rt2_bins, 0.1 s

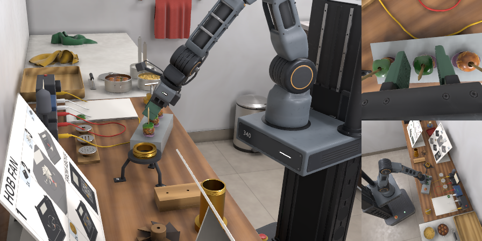R 481 -158 95, 43 -32 -84, -60 -80 -1, 44. Base. Camera 1089 912 576, -52 -77 -38, -84 55 3

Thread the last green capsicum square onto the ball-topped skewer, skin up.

0 126 129 133 128 128 128 137 128 128 128
